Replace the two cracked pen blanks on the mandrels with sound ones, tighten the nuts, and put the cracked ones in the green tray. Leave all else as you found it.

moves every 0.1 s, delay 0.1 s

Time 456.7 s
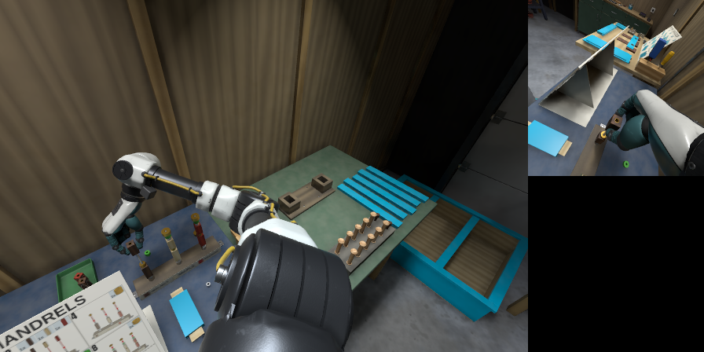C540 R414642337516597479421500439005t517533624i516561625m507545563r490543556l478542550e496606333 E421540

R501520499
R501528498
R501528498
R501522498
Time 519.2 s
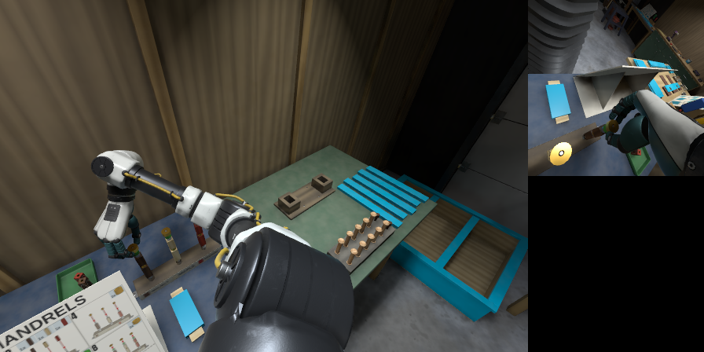C540 R414640336500600500479500402020t515527624i524563625m507562626r490540566l478539560e485609329 E421540

Ri500495500m500501500
Rt500506499i499498499m500497499l501500499
Rt501511498i499497498m500494498r500500497l501500497
R501499500500511500500t501508499i499498499m500496499
R500499500500532500500i499496499m500496499r500500497l501500497
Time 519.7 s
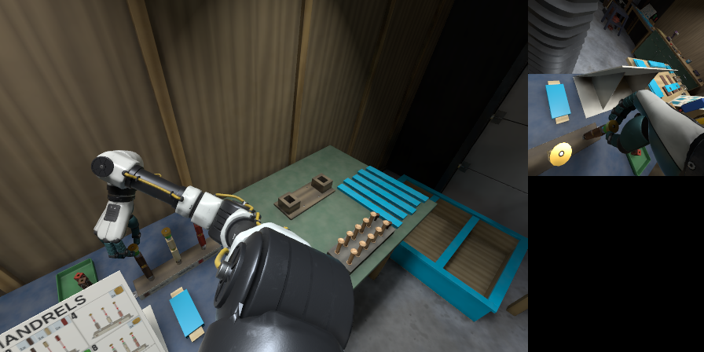C540 R414641336500600500475500403018t515529624i524561625m506561625r490540564l479539557e487609329 E421540

R501499500500548501500t501508498r500500497l501500497
R502499499500553501500t500509497i499494498m500495498r500500497
R501499499500551501500t500511497i499493497m500494497r500500497l500500498
R500499499500547500500t502512497i499492497m499492497r500500497l500500498
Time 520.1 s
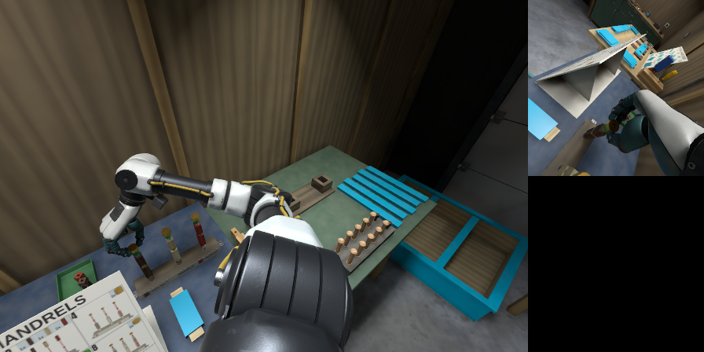C540 R414641336500600500420501440017t514530624i524561625m506562625r490540560l479539554e509601337 E421540

R500499499500544500500t503511497l500501498
R500499498500543501500r500501498l500501498
R500499498500544501500
R500498498500545501500
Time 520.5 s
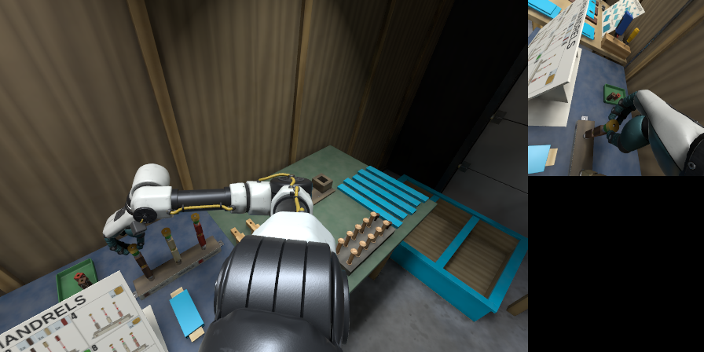C540 R414641336500600500401500487016t514530624i524561625m505561625r491540558l479540552e517598338 E421540

R500499498500547500500r499501499l500501499
R500498499501548500500
R499498499501550499500
R500499499501551499500r500502499l500501500
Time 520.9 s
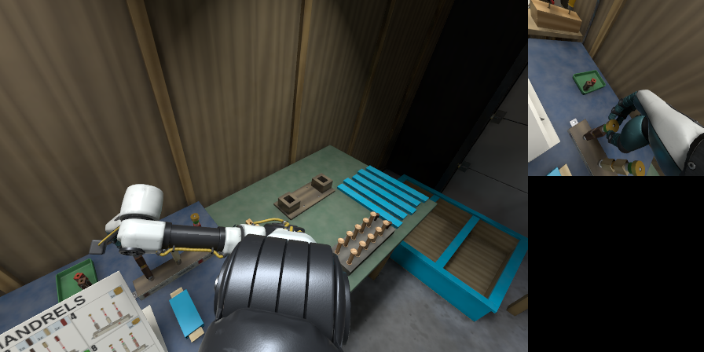C540 R414641336499600500413499548016t515530624i524561625m505561625r490541557l478541551e512619322 E421540

R500499498500553499500
R500498498500555499500
R500498498500556499500
R500498498500556499500
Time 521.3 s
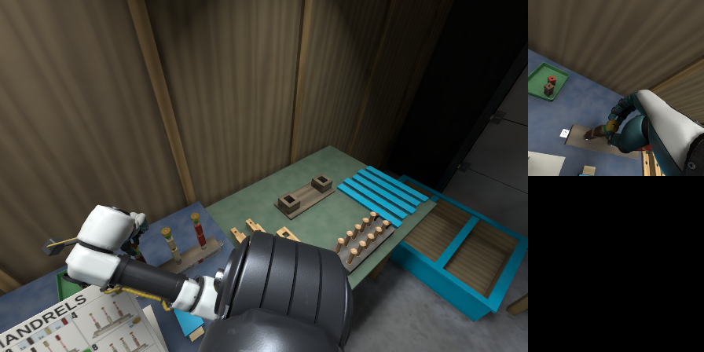C540 R414641337499600499467500594016t515530624i524561625m505560625r490543556l478542551e490634295 E421540

R500498497501541499500
R500498497501520499500
R500498498500506499500
R500498498
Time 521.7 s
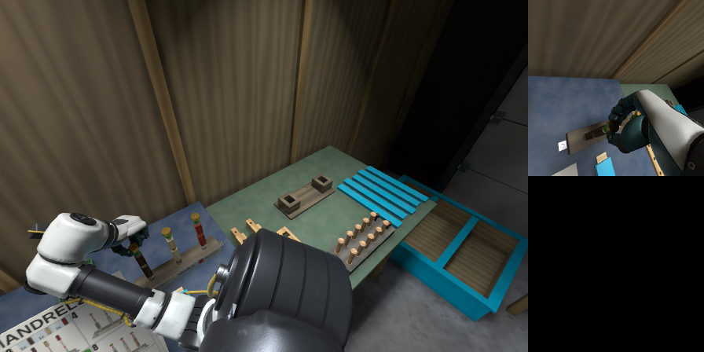C540 R414641336500600500513500599016t514530624i524561625m505560625r490543556l478542551e475632285 E421540

Rt503511497
R500498498500498500500t502506499i499496499m500496498
R500498498500493500500t500501500i500499500m500499500
R500498498500483500500t500498500i500501500m500501500
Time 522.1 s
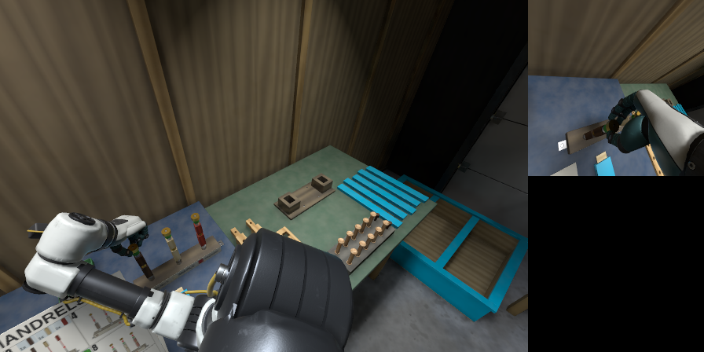C540 R414641336500600500511500599016t514529624i524561625m505561625r490543556l478542551e475632285 E421540

R500499498500467500500t500497500i500503500m500503500
R500499498500454500500t500496500i500504500m500504500
R500499499500448500500t500498500
R501498499500447500500
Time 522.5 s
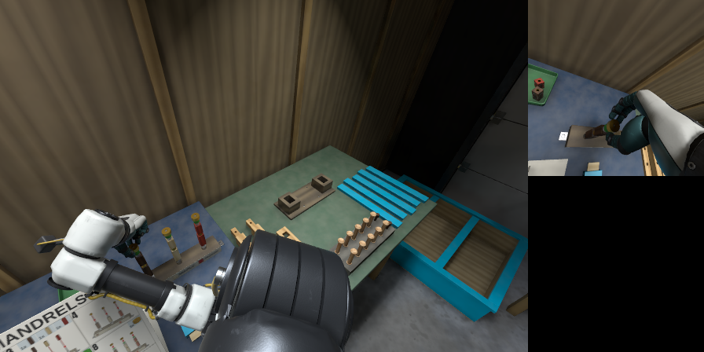C540 R414641336500600500464500593024t514526624i525565625m505565626r490543556l478542551e485634290 E421540

R501498499500449500500i500502500m500503500r500499502l501498502
R501498498500450501500i499502500m501503500r500498506l500499503
R500498498499451501500r500499504l500498505
R500498498499452500500
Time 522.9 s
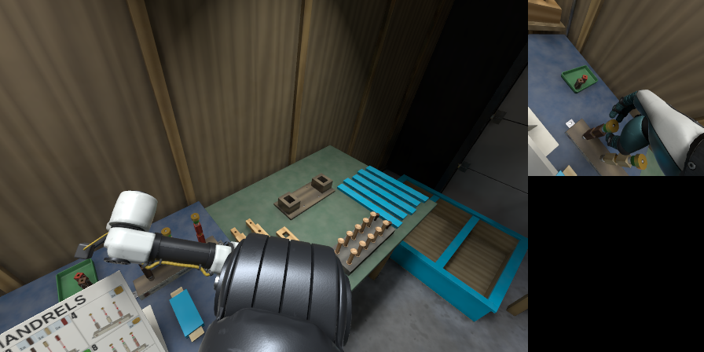C540 R414641336500600501413500549027t514526624i524567625m506568626r490541560l478541554e506626313 E421540

R499498498499454500500r500500502l500500502
R499499498499455500500l501500502
R499499499499456501500r500500502
R498498501499457501500r500500502l500500502
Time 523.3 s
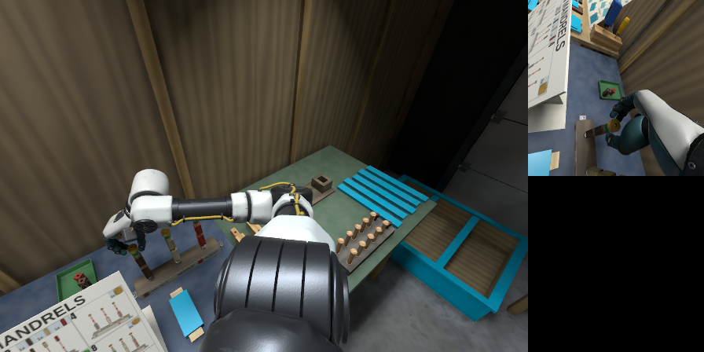C540 R414641335501600501401501487027t514526624i524568625m506568626r490541562l478540557e517603335 E421540

R498498501499457500500r500500502l500500502
R499498500499454500500r500500502
R499498499500451500500
R499498499500449500500r500499501
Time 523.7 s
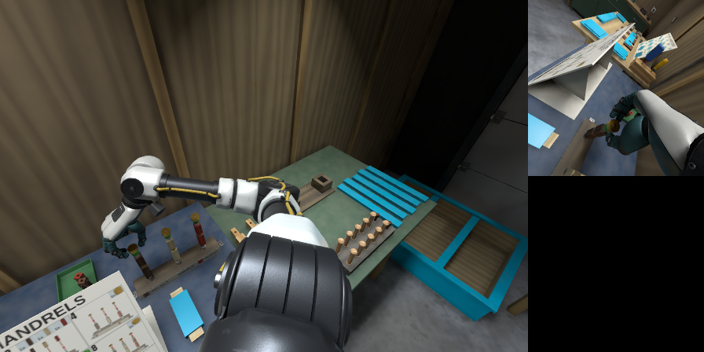C540 R414641336500600500426500432027t514526624i524568625m506568626r490541565l478540559e508601337 E421540

R499498498500448500500r500499501
R500498498500460500500
R500498498500479499500
hold
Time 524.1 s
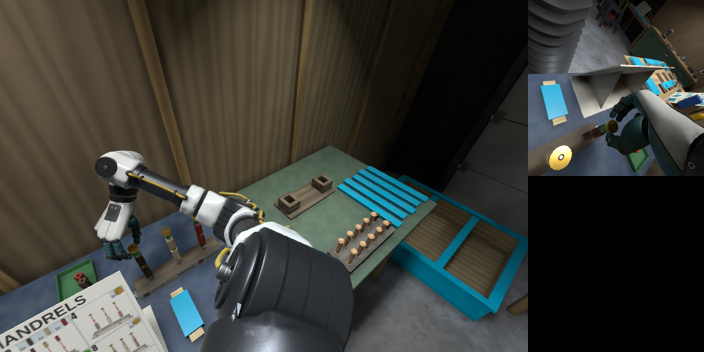C540 R414641336499600500478499403027t514526624i524568625m506568626r490540566l478540559e488609330 E421540

hold
hold
hold
Rt501501501i500497500m500497500
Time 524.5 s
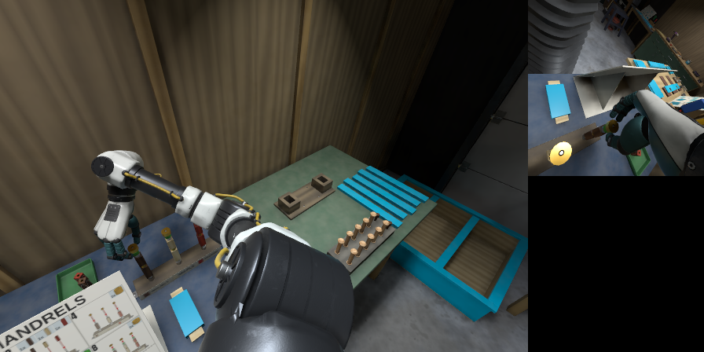C540 R414641336500600500479500402027t514526624i524568625m506568626r490540566l478540559e485609329 E421540

Rt501504501i500495500m500494500
Rt501505500i500495500
Rt500503500i500495500m500494500
Rt500501500i500495500m500494500
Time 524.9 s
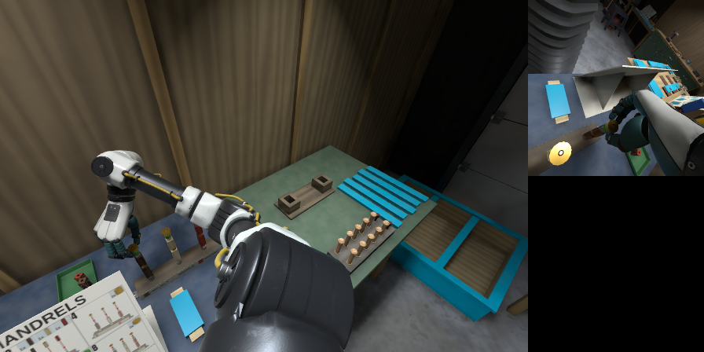C540 R414641336500600500479500402020t515528625i524563626m506563626r490540566l478540559e485609329 E421540

Ri500499500m500494500
Rt501507498i499498499m500498498
Rt501513496i499496498m500497497r500500498l501500498
R501499500500501500500t501515496i499494498m500496497r500500497
R501498499500516500500t501512497r500500497l501500497
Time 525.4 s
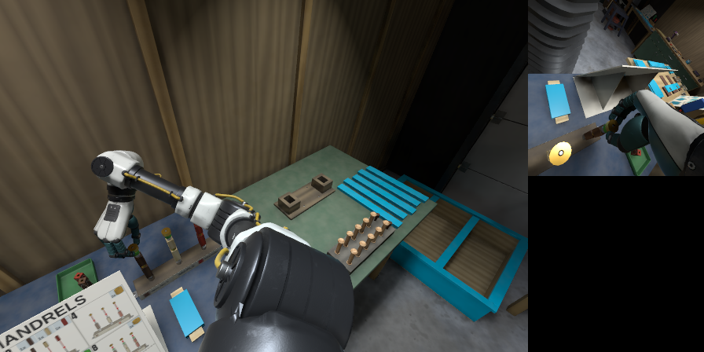C540 R414641336500600500479500402017t515529624i524562625m506560625r490540565l479540558e485609329 E421540

R501498499501536500500r500500497
R502498499501549500500r500500497l500500498
R502498499500552501500t502513497i499493498m499494498r500500497l500500498
R501499499500550501500t503514496m499493497r500500497l500500498
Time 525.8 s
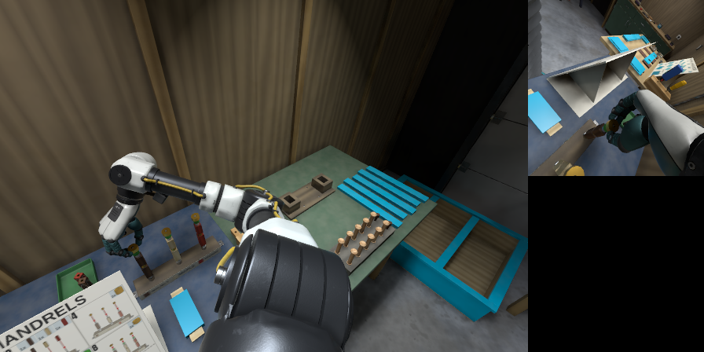C540 R414641336501600500430501429016t513530624i524562625m506561626r490540561l479540555e504603336 E421540

R501499499500547501500t504514496i499492497m500492496r500501497l500501498
R500498498500544501500l500501498
R500498498500544501500r500501498l500501498
R500498497500544501500l500501498
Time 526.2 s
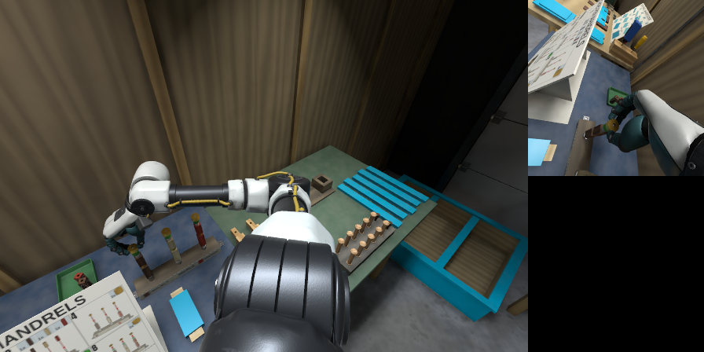C540 R414641336500600500401500483016t514530624i524562625m507561625r490541558l478541552e517599338 E421540

R500498497500546500500
R500498498500547500500t504514496m499492497r499501499
R500498498501549500500
R499498498501550500500
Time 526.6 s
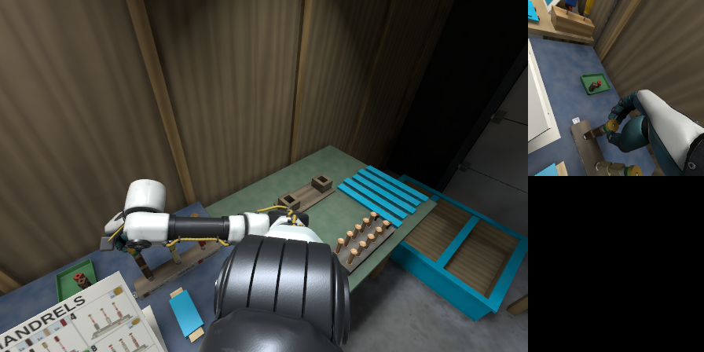C540 R414641336500600499407500537016t514530624i525562625m506561625r490542556l478542551e515614327 E421540

R499498498501552499500i498491498r500502499
R499498498500553499500
R499498498500555499500
R499498498500556499500
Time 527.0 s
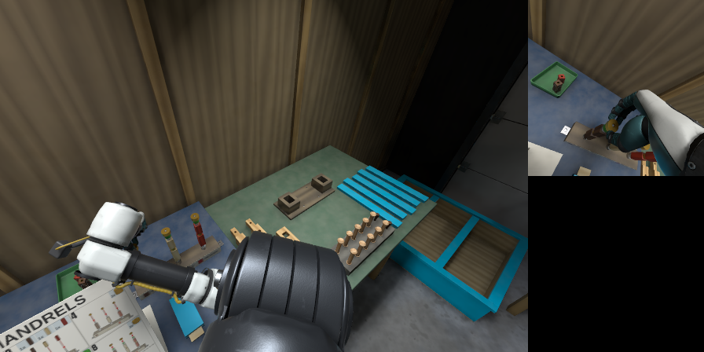C540 R414641337499600499453500588016t514530624i524561626m506560625r490543556l478542551e494633299 E421540

R499498497500554499500
R499498497501537499500
R499498498501517499500
hold
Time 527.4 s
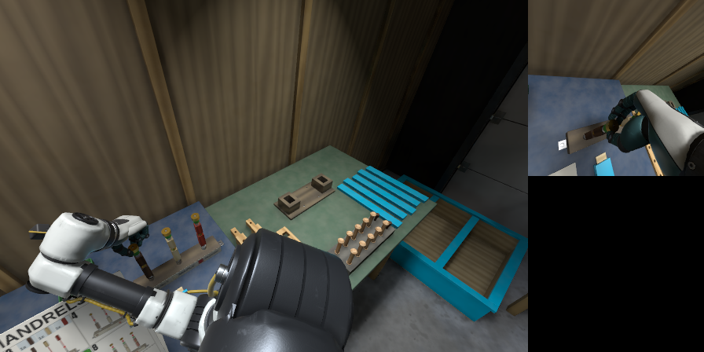C540 R414641337500600500511500599016t514530624i524561626m506560625r490543556l478542551e476633286 E421540

Rt505515496
R499498498
R499498498500497500500t503508498i499495498m500496498
R499498498500492500500t500501500i500499500m500499500
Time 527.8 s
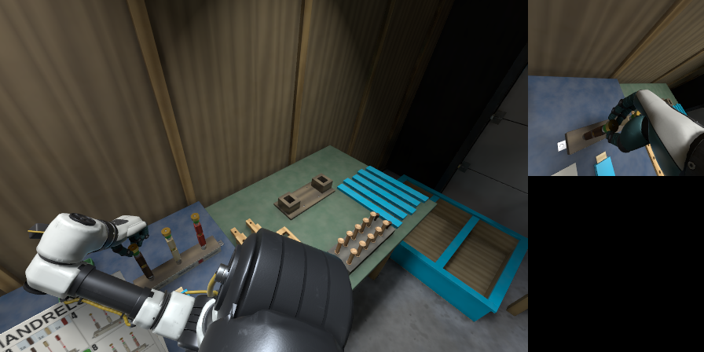C540 R414641336500600501512499599016t515530624i524561626m506560625r490543556l478542551e475633285 E421540

R499498498500481500500t499498500i500502500m500502500
R499498498500465500500t499496500i500504500m500504500
R499499498500452500500t500495500i500507500m500507500r500499502l500499501
R501498499500447500500t501497500i500505500m500507500r500498504
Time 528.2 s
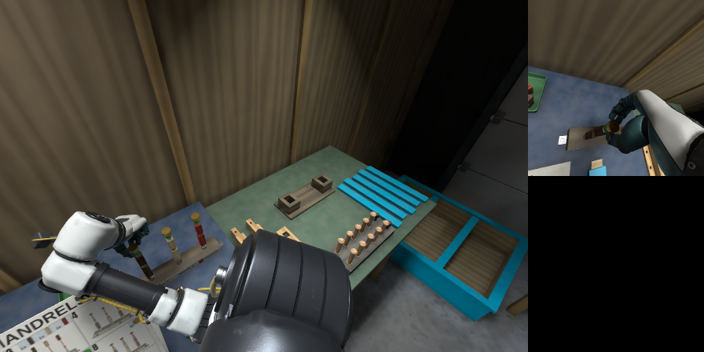C540 R414641337500600500479500598023t514526624i524565626m506564625r490543556l478542551e481634288 E421540

R501498499500447500500t501500500m500504500r500496505l501498505
R501498499500448500500m500501500r500499506l501499504
R500499498500451500500r500500504
R500498498499452500500m500499500r500501503l500500502
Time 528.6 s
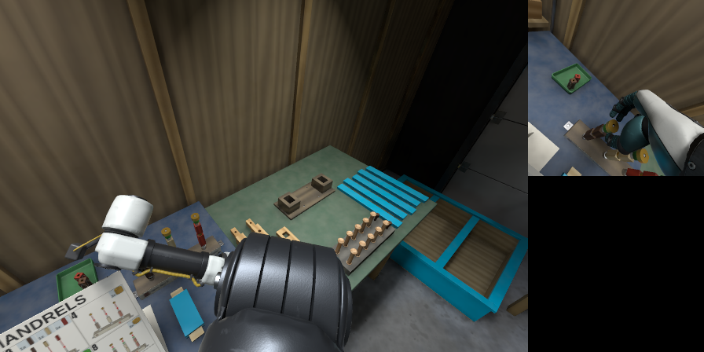C540 R414641337500600501420500560029t515525624i524569626m506569625r490540562l479540556e502630308 E421540

R500498497499453500500r500500502
R500498498499454500500i499499500r500500502l500500502
R499499499499455500500
R498498500499456500500r500500501l500500502
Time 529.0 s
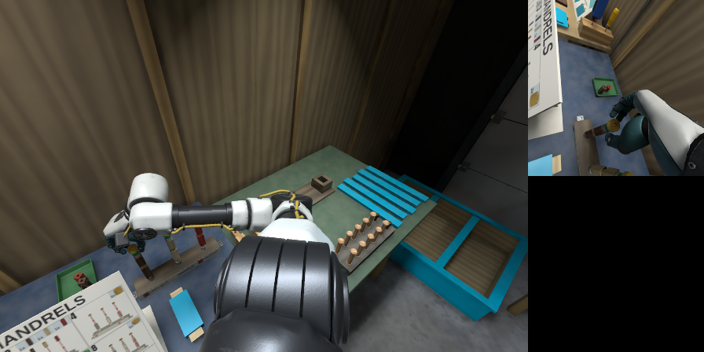C540 R414641336501600501400501492028t515525625i523568626m506568625r490541565l478540558e517602336 E421540

R498498500499456500500
R499498501499456500500
R499498500499454501500
R499498499500451501500
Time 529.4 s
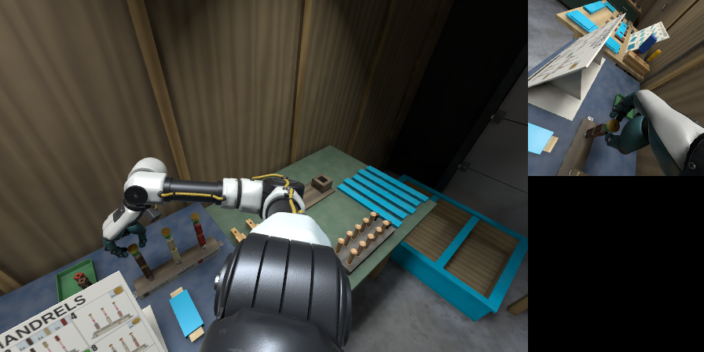C540 R414641336501600500418501443028t515525625i523568626m506568625r490541566l478539559e511599338 E421540

R499498498500448500500
R499498498500448499500
R499498498500464499500
R500498498500484499500
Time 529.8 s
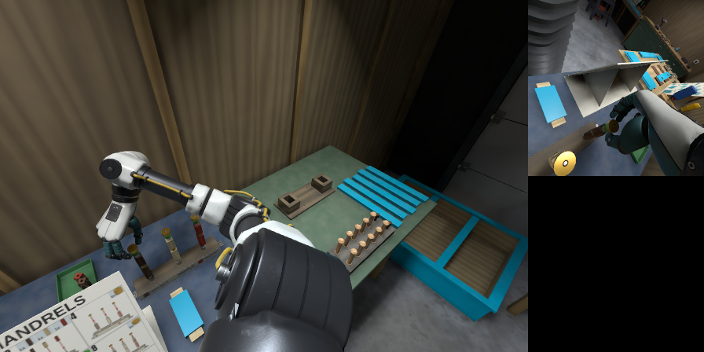C540 R414641336499600500472499404028t515525625i523568626m506568625r490541566l478539559e491608331 E421540

hold
hold
hold
hold
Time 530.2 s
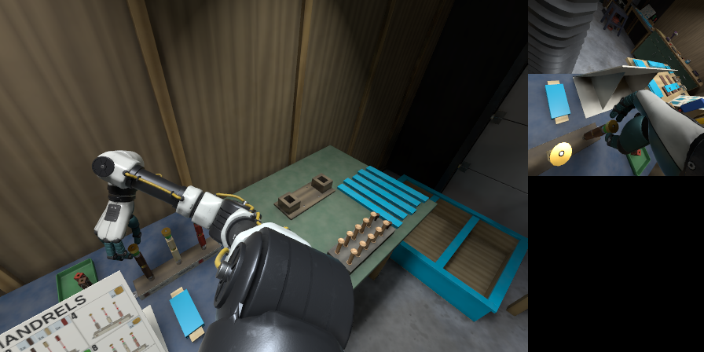C540 R414641336500600500479500402028t515525625i523568626m506568625r490541566l478539559e486609329 E421540

Rt500505500i500494500m500495500
hold
Rt500501500i500493500m500494500
Ri500493500m500494500
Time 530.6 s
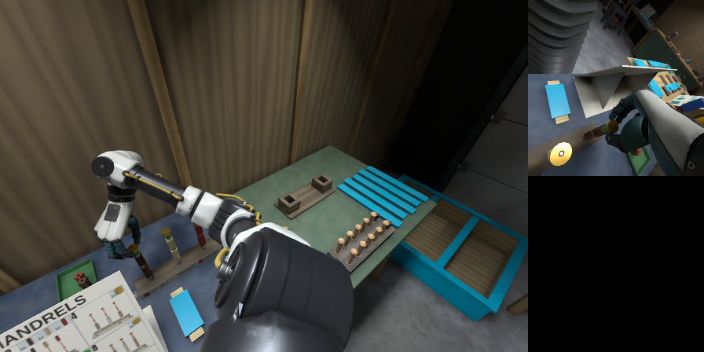C540 R414641336500600500478500402021t515527625i523563626m506564626r490541566l478539559e486609329 E421540

Ri500498500m500495500
Rt500503500i500496499m500499500
R501499500t501509498i499495498m500498498
Rt501515496i499493497m500496497r500500497l501500498
R501499500500502500500t502517495i499491497m500493497
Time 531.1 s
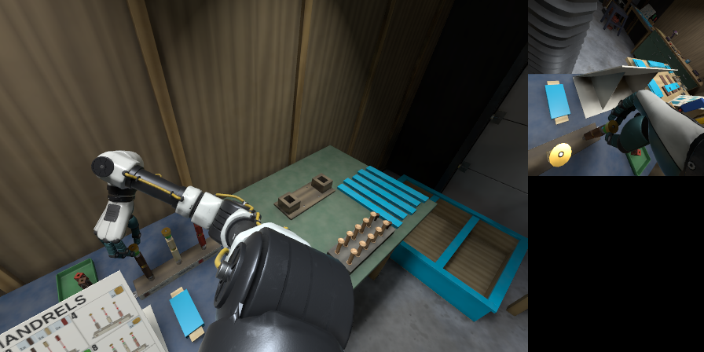C540 R414641336500600500478500402019t515527625i524560626m506561626r490541566l478539559e485609329 E421540

R501499499500519500500r500500497l501501497
R501499499501539500500t501514496i498490497r500500497
R502499499501551500500l500500498
R502499500500552501500t502514496r500500497l500500498
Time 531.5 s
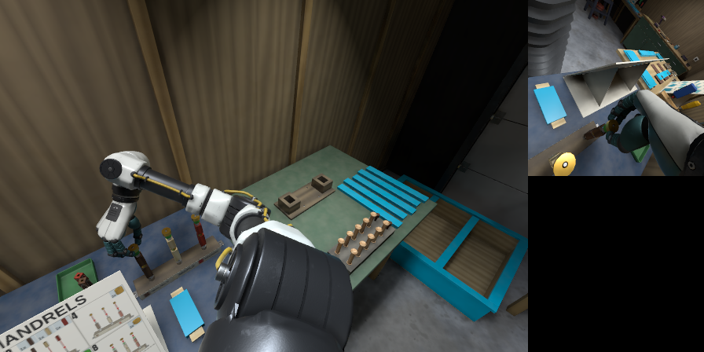C540 R414641336501600500455501410017t515529624i525560626m507561625r490541562l479540556e495607332 E421540

R501499500500549501500
R500499499500546501500t504514496m499491496r500501497l500501498
R500499499500544500500
R500499499500543500500r500501498l500501498
